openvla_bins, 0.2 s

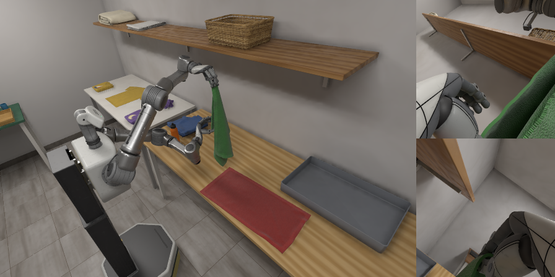R 38 -294 1240, 53 85 6, 49 -24 -84, 0, tips 18 48 133, 21 62 136, 5 57 135, -11 52 132. L 31 -95 1419, 88 -40 27, 48 72 -50, 67, tips 12 -9 134, 25 -92 136, 6 -92 135, -11 -92 132. Base. Camera 1131, -9 -81 -58

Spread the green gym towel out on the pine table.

128 128 128 128 128 128 0 128 128 128 128 128 128 128 128 128 128 128 128 128 128 128 128 128 128 148 128 126 128 128 128 128 128 127 128 128 130 128 128 128 128
